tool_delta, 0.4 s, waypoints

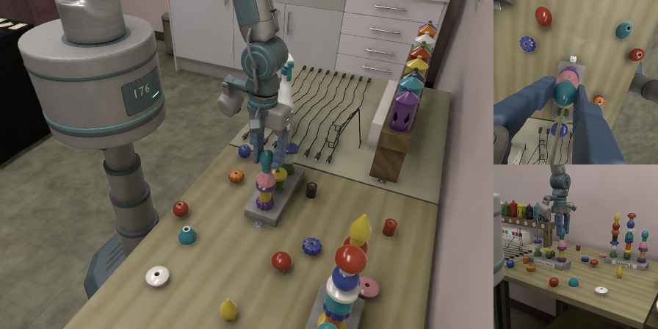R 35 546 710, -1 100 -1, -86 0 52, 35. Base. Camera 731, 0 62 78, 100 0 0

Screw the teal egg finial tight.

R484491501500498601465 B500500500
